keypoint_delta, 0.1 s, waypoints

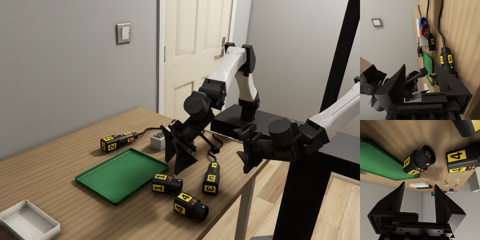R -3 486 740, -66 68 -30, 38 -4 -92, 75. L 208 440 821, -76 28 59, 23 96 -16, 75. Camera 1385, 2 41 91, 100 -4 0

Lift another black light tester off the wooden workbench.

R499493486533526525487510523 L501500500499494502502503500
